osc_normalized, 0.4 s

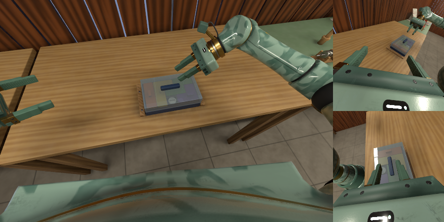R 488 -83 149, -9 79 -61, 99 12 1, 40. L 390 327 212, 60 -75 -28, -78 -63 0, 110. Base. Camera 140 -5 510, 47 -4 -88, -8 -100 0

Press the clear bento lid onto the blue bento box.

[0.020, -0.132, 0.116, 0.000, 0.000, 0.000, 0.28, 0.000, 0.000, 0.000, 0.000, 0.000, 0.000, -1.00, 0.000, 0.000, 0.000]
